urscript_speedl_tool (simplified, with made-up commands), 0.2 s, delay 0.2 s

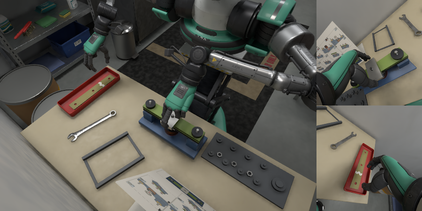R -273 589 669, 1 100 0, -75 1 -67, 54, tips 15 12 125, 24 81 125, 7 81 125, -10 40 66, -22 39 60. L 36 572 387, 0 100 0, 62 0 78, 80, tips 15 -1 125, 23 -96 127, 6 -97 125, -10 -43 56, -22 -41 51. Base. Camera 1542, -2 80 60, 100 3 0

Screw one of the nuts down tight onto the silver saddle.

right: speedl(in_tool([0.000, 0.000, 0.000, 0.00, 0.00, 0.00]), a=5)
right: rq_move(112)
right: set_thumb([0.000, 0.000, 0.000])
right: set_index([0.000, 0.000, 0.000])
right: set_middle([0.000, 0.000, 0.000])
right: set_ring([0.000, 0.000, 0.000])
right: set_little([0.000, 0.000, 0.000])
left: speedl(in_tool([-0.225, 0.001, -0.028, 0.00, 0.00, -0.04]), a=5)
left: rq_move(0)
left: set_thumb([0.000, 0.005, -0.003])
left: set_index([0.000, -0.008, -0.002])
left: set_middle([0.000, 0.000, 0.000])
left: set_ring([0.000, 0.008, 0.020])
left: set_little([0.005, 0.007, 0.019])
set_base([0.000, 0.000, 0.00])
